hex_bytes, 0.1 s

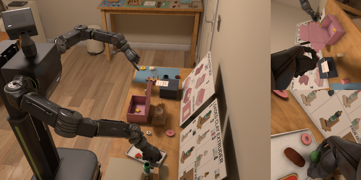R 39 1016 747, -3 98 -18, 98 0 -17, 16, tips 14 19 91, 14 58 92, 5 36 57, -8 34 51, -17 33 46. L -19 844 1357, 59 80 9, -26 7 96, 0, tips 28 -66 79, 25 -92 102, 4 -34 54, -8 -31 50, -18 -32 45. Base. Camera 1029, -2 61 79, 100 4 0

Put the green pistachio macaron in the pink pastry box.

7EE7FF7AE800800800D7C80080080080080080080080D7F980080C7F980080D7FF800800800800800800FFF800800800800800800800800800800800800800800800800800800
